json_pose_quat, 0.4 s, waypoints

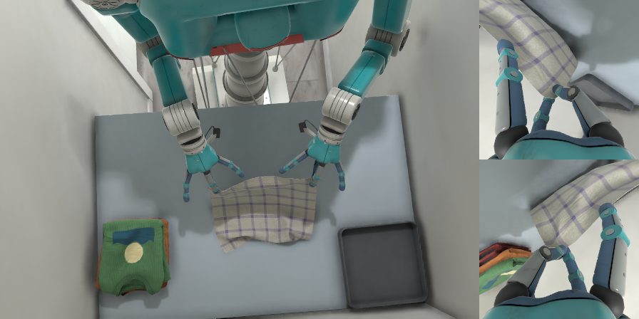R 411 -155 940, 73 19 -66, 64 17 75, 0, tips 0 7 119, 76 0 121, 0 10 127, -75 0 122. L 434 100 941, 69 -30 -66, -60 28 -75, 0, tips 0 -5 120, 83 0 119, 0 -10 126, -75 0 122. Base. Camera 482 -100 1932, -13 2 -99, 16 99 0
{"right": {"position": [0.411, -0.155, 0.940], "rotation": [0.252, 0.554, 0.724, 0.326], "gripper": 0.000, "thumb": [0.000, 0.007, 0.119], "index": [0.076, 0.000, 0.121], "middle": [0.000, 0.010, 0.127], "ring": [-0.075, 0.000, 0.122]}, "left": {"position": [0.434, 0.100, 0.941], "rotation": [0.227, -0.494, 0.766, -0.344], "gripper": 0.000, "thumb": [0.000, -0.005, 0.120], "index": [0.083, 0.000, 0.119], "middle": [0.000, -0.010, 0.126], "ring": [-0.075, 0.000, 0.122]}, "base": [0.000, 0.000, 0.000]}

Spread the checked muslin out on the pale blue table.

{"right": {"position": [0.368, -0.151, 0.907], "rotation": [0.224, 0.566, 0.739, 0.290], "thumb": [0.000, 0.032, 0.093], "middle": [0.000, -0.039, 0.070], "ring": [-0.076, 0.000, 0.121]}, "left": {"position": [0.391, 0.104, 0.907], "rotation": [0.199, -0.494, 0.787, -0.310], "thumb": [0.000, -0.033, 0.092], "index": [0.085, 0.000, 0.117], "middle": [0.000, 0.037, 0.071], "ring": [-0.076, 0.000, 0.122]}}
